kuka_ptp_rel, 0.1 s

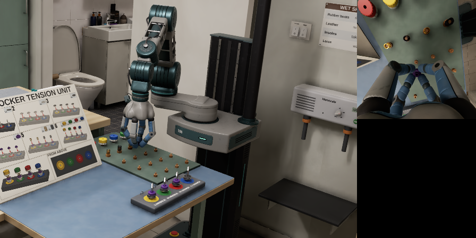R joints 70 -94 18 113 0 49 -90, 442 -17 77, 0 0 -100, -39 92 0, 17, tips 0 -17 157, 18 0 157, 0 18 157, -17 0 158. Torso joints 587. Base. Camera 1753 1059 722, -78 -54 -31, -59 80 9

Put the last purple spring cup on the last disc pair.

PTP_REL {A1 -2.39, A2 0.43, A3 -0.17, A4 -2.06, A5 -0.55, A6 2.54, A7 0.46}
GRIP(1.3)
SET_thumb({thumb_x 0.0, thumb_y 1.0, thumb_z 0.2})
SET_index({index_x -0.7, index_y 0.0, index_z -0.9})
SET_middle({middle_x 0.0, middle_y -1.1, middle_z 0.3})
SET_ring({ring_x 1.3, ring_y 0.0, ring_z -0.1})
